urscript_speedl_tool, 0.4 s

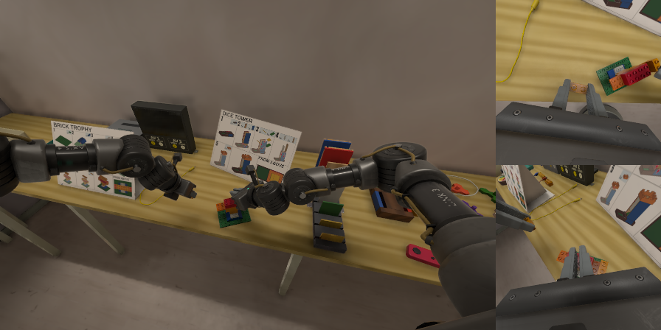R -48 553 456, -57 59 58, 71 0 70, 6. L -216 554 454, 16 90 40, 93 1 -38, 30. Base. Camera 700, 0 67 74, 100 0 0

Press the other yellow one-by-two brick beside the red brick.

speedl(in_tool([-0.021, -0.001, 0.015, 0.00, 0.01, -0.01]), a=5) # right
rq_move(236) # right
speedl(in_tool([0.030, 0.078, 0.002, -0.30, 0.01, 0.62]), a=5) # left
rq_move(255) # left
set_base([0.000, 0.000, 0.000])
